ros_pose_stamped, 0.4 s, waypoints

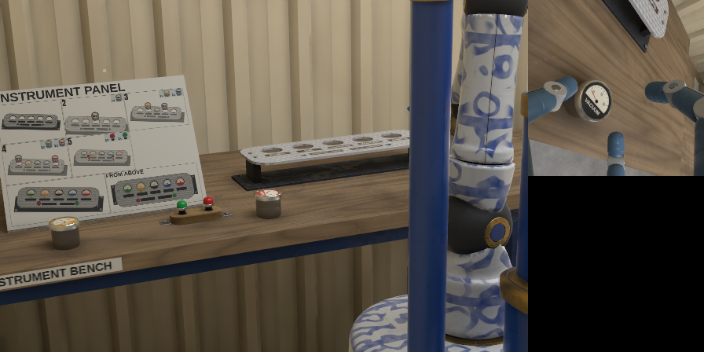R 519 -225 106, 77 -29 -57, -4 -91 41, 68, tips 0 -49 146, 34 20 145, -34 19 145. Base. Camera -981 688 554, 91 -31 -28, -33 -94 -4
pose: {position: {x: 0.5193, y: -0.2250, z: 0.1059}, orientation: {x: 0.883, y: 0.071, z: 0.420, w: 0.196}}
gripper: {position: 0.0681}
thumb: {thumb_x: 0.0000, thumb_y: -0.0486, thumb_z: 0.1464}
index: {index_x: 0.0335, index_y: 0.0196, index_z: 0.1452}
middle: {middle_x: -0.0336, middle_y: 0.0193, middle_z: 0.1453}
base: {forward: 0.0000, left: 0.0000, turn_left: 0.000}

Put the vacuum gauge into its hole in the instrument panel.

pose: {position: {x: 0.5243, y: -0.2286, z: 0.1002}, orientation: {x: 0.880, y: 0.092, z: 0.424, w: 0.192}}
gripper: {position: 0.0840}
thumb: {thumb_x: 0.0000, thumb_y: -0.0496, thumb_z: 0.1464}
index: {index_x: 0.0435, index_y: 0.0246, index_z: 0.1462}
middle: {middle_x: -0.0436, middle_y: 0.0253, middle_z: 0.1462}
base: {forward: -0.0001, left: 0.0001, turn_left: 0.000}
